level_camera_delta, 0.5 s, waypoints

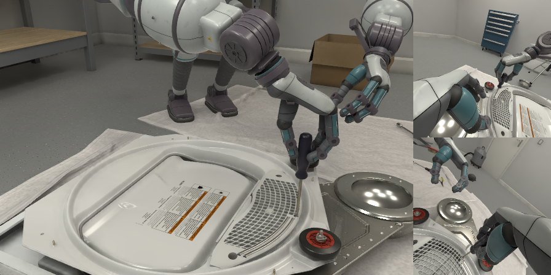R 195 336 681, 1 100 -2, 99 -1 -13, 14, tips 21 40 153, 33 76 154, 8 73 154. L 332 315 874, -69 70 -17, -24 0 97, 46, tips 21 -25 153, 34 -91 155, 9 -92 154. Camera 600, 0 41 91, 100 0 0

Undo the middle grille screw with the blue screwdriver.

R498506500500422501486t502519494i497486495m501494498 L499501499500500500501t500501500i500500500m500500500
